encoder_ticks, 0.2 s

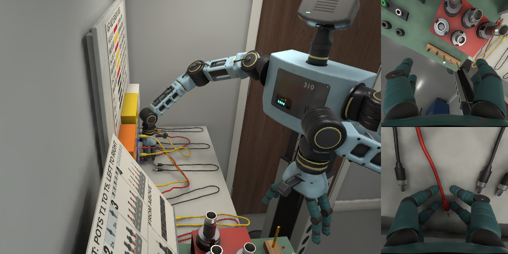R joints 37 69 -72 64 87 -53 -73, 392 -536 815, 0 -1 -100, 40 92 0, 18, tips 19 -17 131, 19 17 131, -19 19 131, -19 -18 131. L joints 80 56 -63 102 -92 109 -46, 471 272 1175, 0 0 -100, 0 -100 0, 112, tips 19 66 131, 19 -66 131, -19 -66 131, -19 66 131. Torso joints 824. Base. Camera 952 484 1646, -54 -68 -49, -80 60 5
2467,2828,1229,2782,3038,1444,1221,18,19,-17,131,19,17,131,-19,19,131,-19,-18,131,2962,2686,1329,3205,1006,3293,1525,112,19,66,131,19,-66,131,-19,-66,131,-19,66,131,824,0,0,2048

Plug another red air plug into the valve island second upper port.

2464,2816,1228,2763,3042,1450,1209,12,19,-13,131,19,13,131,-19,15,131,-19,-14,132,2964,2682,1328,3201,1005,3295,1526,112,19,66,131,19,-66,131,-19,-66,131,-19,66,131,824,0,0,2048
